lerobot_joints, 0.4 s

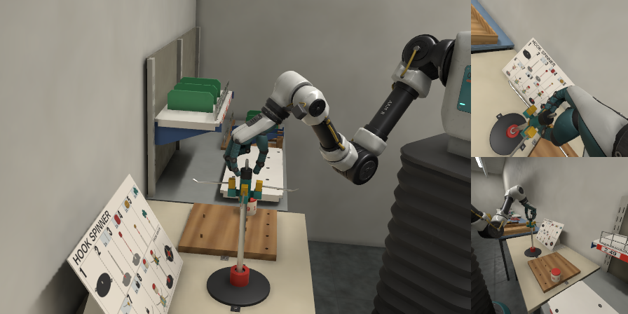R joints 25 10 112 -6 -103 21, 497 -316 316, 0 0 -100, 90 -43 0, 33, tips 14 23 124, 24 70 125, 7 71 125, -10 40 61, -22 41 54. Torso joints 449. Base. Camera 1223 509 764, -60 -72 -35, -78 62 6
{"j1.pos": 25.3, "j2.pos": 9.6, "j3.pos": 112.1, "j4.pos": -5.9, "j5.pos": -103.3, "j6.pos": 20.7, "grip.pos": 34, "thumb_x.pos": 14.2, "thumb_y.pos": 22.9, "thumb_z.pos": 124.0, "index_x.pos": 23.5, "index_y.pos": 70.3, "index_z.pos": 124.9, "middle_x.pos": 6.7, "middle_y.pos": 70.6, "middle_z.pos": 125.4, "ring_x.pos": -9.9, "ring_y.pos": 40.0, "ring_z.pos": 60.5, "little_x.pos": -22.0, "little_y.pos": 40.8, "little_z.pos": 54.0, "t1.pos": 449.2, "forward.pos": 0.0, "left.pos": 0.0, "turn_left.pos": 0.0}

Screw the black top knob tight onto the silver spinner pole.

{"j1.pos": 24.2, "j2.pos": 13.4, "j3.pos": 114.0, "j4.pos": 3.2, "j5.pos": -102.4, "j6.pos": 16.4, "grip.pos": 33, "thumb_x.pos": 14.8, "thumb_y.pos": 23.1, "thumb_z.pos": 124.0, "index_x.pos": 23.4, "index_y.pos": 69.6, "index_z.pos": 125.2, "middle_x.pos": 6.2, "middle_y.pos": 70.3, "middle_z.pos": 124.9, "ring_x.pos": -9.9, "ring_y.pos": 40.0, "ring_z.pos": 63.8, "little_x.pos": -21.4, "little_y.pos": 39.4, "little_z.pos": 59.3, "t1.pos": 449.2, "forward.pos": 0.2, "left.pos": 0.0, "turn_left.pos": 0.0}
